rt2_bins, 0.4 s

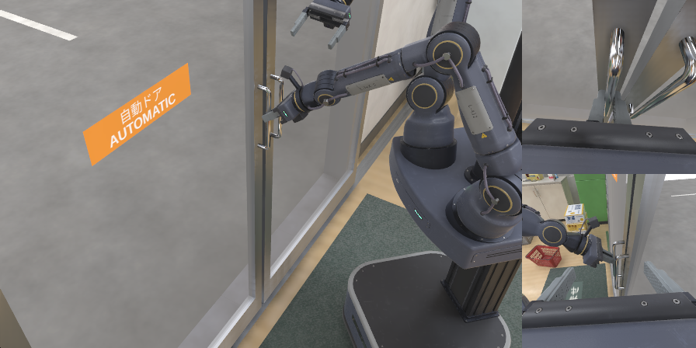R 368 -355 1137, 68 59 -43, 67 -74 4, 110. L 516 -249 967, 55 -53 -64, -69 -72 0, 12. Camera 803 921 1789, -17 -74 -65, -98 22 0

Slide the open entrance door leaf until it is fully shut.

0 128 128 128 128 128 128 0 119 119 128 128 128 126 255
